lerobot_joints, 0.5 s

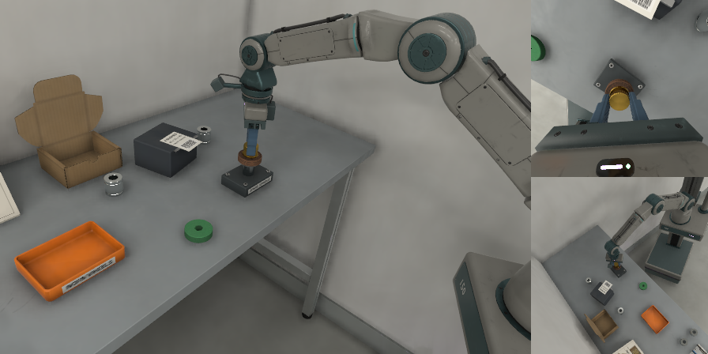R joints 24 52 0 61 -1 68 140, 661 -269 106, -1 0 -100, 29 -96 0, 34. Torso joints 523. Camera 484 561 575, 13 -83 -54, -97 -23 12
{"j1.pos": 24.2, "j2.pos": 51.9, "j3.pos": 0.3, "j4.pos": 60.7, "j5.pos": -0.6, "j6.pos": 67.8, "j7.pos": 139.7, "grip.pos": 31, "t1.pos": 523.1}

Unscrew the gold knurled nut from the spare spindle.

{"j1.pos": 30.9, "j2.pos": 52.3, "j3.pos": 14.0, "j4.pos": 61.0, "j5.pos": -12.2, "j6.pos": 68.5, "j7.pos": 82.6, "grip.pos": 22, "t1.pos": 523.3}
